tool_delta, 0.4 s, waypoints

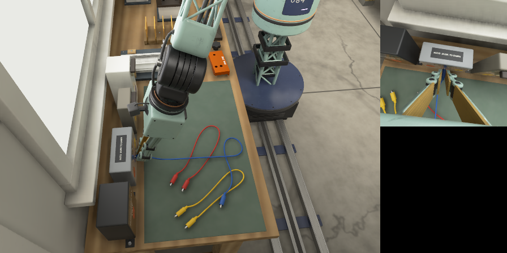R -138 739 431, -35 93 -4, -11 0 99, 12. Base. Camera 1546, 0 82 58, 100 0 0

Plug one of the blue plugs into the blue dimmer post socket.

R510499504500501500489
